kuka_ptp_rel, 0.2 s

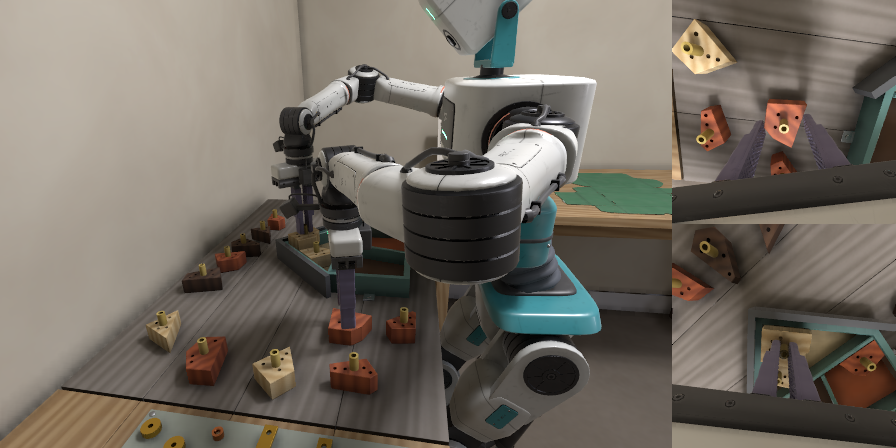R joints 105 15 -108 88 -75 77 119, 469 -35 88, 0 0 -100, -76 -65 0, 13. L joints 92 67 -97 134 87 -85 -100, 325 252 56, 0 0 -100, 23 -97 0, 58. Torso joints 331. Base. Camera 235 804 452, 17 -91 -38, -99 -16 -4

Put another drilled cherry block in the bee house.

R: PTP_REL {A1 -1.23, A2 -0.11, A3 -0.73, A4 0.03, A5 -1.09, A6 -1.18, A7 0.22}
R: GRIP(0.0)
L: PTP_REL {A1 -0.42, A2 -0.22, A3 -0.25, A4 0.06, A5 -0.72, A6 0.24, A7 0.34}
L: GRIP(29.1)
